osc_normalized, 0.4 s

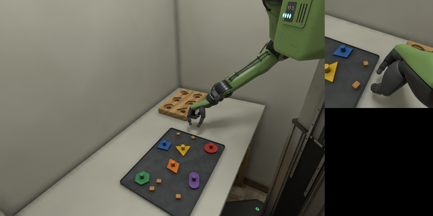R 282 -321 61, 23 32 -92, 83 -56 2, 15, tips 15 25 124, 16 67 126, 6 44 74, -10 40 66. Base. Camera 431 432 632, 1 -85 -52, -99 5 -9

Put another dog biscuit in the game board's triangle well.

[0.006, 0.154, -0.055, 0.119, -0.034, -0.101, 0.69, 0.000, 0.000, 0.000, 0.000, 0.000, 0.000, 0.000, 0.000, 0.000, 0.000, 0.000, 0.000, 0.000, 0.000, 0.000]
